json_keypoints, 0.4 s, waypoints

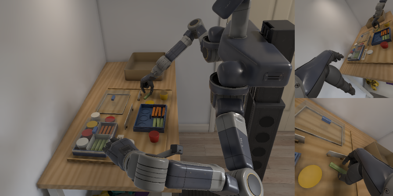R 456 -332 45, -1 1 -100, 93 -36 -1, 17, tips 15 25 124, 15 69 125, 7 44 74, -10 41 66, -21 39 59. L 403 437 249, 26 -31 -91, -59 70 -41, 96, tips 15 12 123, 21 -106 124, 4 -106 125, -13 -107 122, -28 -104 102. Base. Camera 230 926 788, 15 -84 -52, -99 -14 -6
{"right": {"points": [457.1, -332.3, 164.9, 439.2, -325.0, 45.0, 473.5, -338.3, 44.7], "thumb": [14.6, 24.6, 124.4], "index": [15.2, 69.3, 125.3], "middle": [6.7, 43.5, 74.0], "ring": [-10.2, 40.5, 66.2], "little": [-21.1, 39.0, 59.3]}, "left": {"points": [371.9, 474.6, 358.7, 368.9, 477.7, 225.5, 437.2, 396.6, 272.6], "thumb": [15.0, 12.0, 123.1], "index": [21.1, -105.7, 124.2], "middle": [4.0, -106.2, 125.3], "ring": [-12.5, -106.9, 121.5], "little": [-28.1, -104.4, 102.2]}, "base": [0.0, 0.0, 0.000]}

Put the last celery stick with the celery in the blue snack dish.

{"right": {"points": [456.7, -331.7, 159.6, 439.6, -325.0, 39.7, 473.8, -338.4, 39.6], "thumb": [14.7, 24.5, 124.3], "index": [15.1, 69.3, 125.3], "middle": [6.6, 43.6, 74.1], "ring": [-10.3, 40.9, 65.7], "little": [-20.8, 38.9, 59.3]}, "left": {"points": [371.7, 475.0, 358.3, 368.7, 478.0, 225.1, 437.0, 397.0, 272.2]}}
